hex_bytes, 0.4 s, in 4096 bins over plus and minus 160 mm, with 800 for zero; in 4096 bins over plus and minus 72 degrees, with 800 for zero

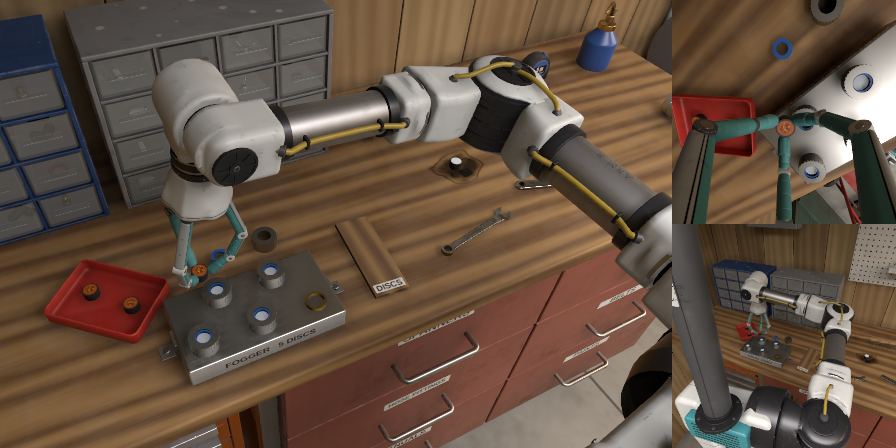R -172 636 517, -13 99 4, 72 13 -69, 19, tips 0 -14 199, 15 9 199, -15 9 199. Camera 725, 3 72 69, 100 -4 0

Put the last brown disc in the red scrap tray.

5314908E586D7C2829F93800800800800800800800800800
